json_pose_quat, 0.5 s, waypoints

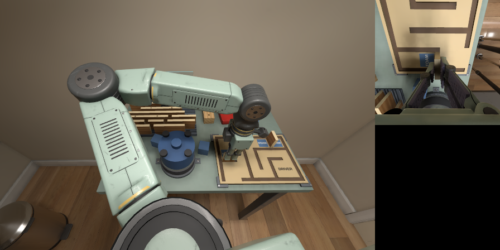R 466 -241 63, 0 0 -100, -97 23 0, 11. Base. Head -14 49. Camera 232 -19 544, 64 -16 -75, -24 -97 0
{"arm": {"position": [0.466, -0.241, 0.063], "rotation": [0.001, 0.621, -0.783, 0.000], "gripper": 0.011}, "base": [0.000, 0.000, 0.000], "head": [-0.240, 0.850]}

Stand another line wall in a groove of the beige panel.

{"arm": {"position": [0.466, -0.241, 0.068], "gripper": 0.026}, "head": [-0.239, 0.850]}
